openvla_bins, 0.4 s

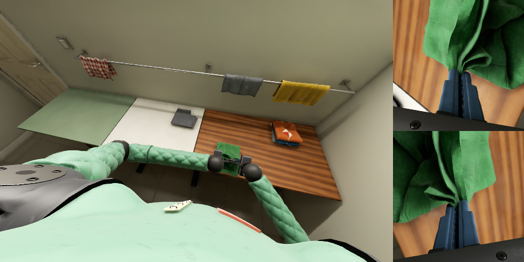R 278 195 843, 4 -3 100, 19 -98 -4, 3. L 144 167 864, 24 0 97, -18 98 4, 3. Base. Camera 896, 0 -59 -81

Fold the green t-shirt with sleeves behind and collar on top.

125 154 138 138 130 126 0 124 154 138 137 130 126 0 128 128 128
